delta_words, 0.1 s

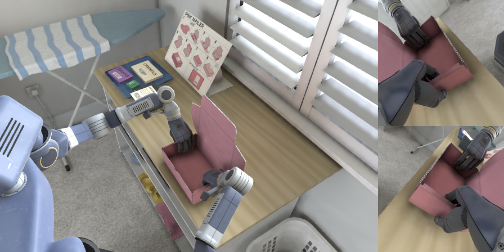R 75 980 601, 1 100 0, -50 0 87, 4, tips 15 38 124, 21 57 123, 4 57 124, -13 58 122, -28 58 109. L -50 976 810, 0 100 1, -53 -1 85, 5, tips 15 -40 122, 20 -59 124, 4 -60 123, -12 -61 123, -27 -61 109. Base. Camera 1773, -1 72 69, 100 1 0

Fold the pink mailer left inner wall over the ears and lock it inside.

R right 1 up 1 near 2 tipaway 0 close 4t500516494i499491496m500494497r500498499l500500500 L up 1 near 2 tipaway 0 close 5t503485494i500510496m500506498r500501500l500501500 B504508500
